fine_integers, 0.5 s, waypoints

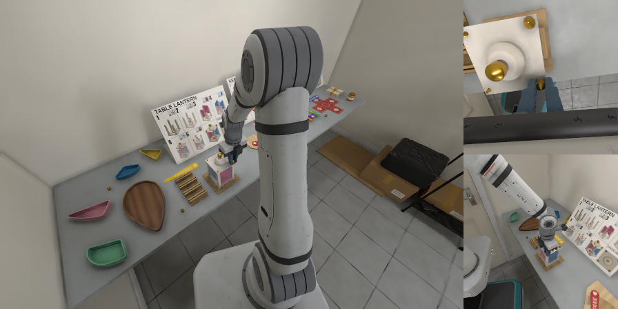R 502 0 140, 0 0 -100, 34 -94 0, 12. Base. Head -14 47. Camera 1 131 736, 66 -17 -73, -24 -97 0
50244,25,13994,-30901,-5499,15,1248,0,0,0,-2446,8203

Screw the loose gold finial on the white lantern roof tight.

50260,9,14072,-30934,-5321,16,2640,-1,1,0,-2440,8204
